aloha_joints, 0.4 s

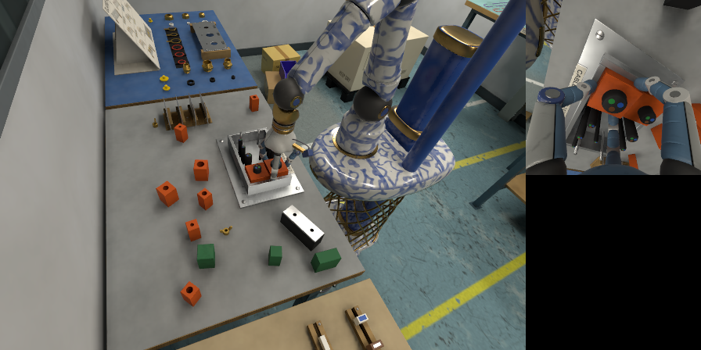R joints -10 7 -2 131 1 40 7, 383 50 69, 2 1 -100, 100 1 2, 61, tips 0 -35 146, 36 21 147, -34 20 146. Torso joints 528. Base. Camera 653 561 705, -26 -59 -77, -94 33 7
[-0.175, 0.125, -0.033, 2.288, 0.024, 0.704, 0.120, 0.43, 0.000, -0.035, 0.146, 0.036, 0.021, 0.147, -0.034, 0.020, 0.146, 0.528, 0.000, 0.000, 0.000]

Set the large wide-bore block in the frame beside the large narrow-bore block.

[-0.175, 0.123, -0.032, 2.287, 0.024, 0.706, 0.120, 0.46, 0.000, -0.038, 0.146, 0.038, 0.023, 0.147, -0.035, 0.020, 0.146, 0.528, 0.000, 0.000, 0.001]
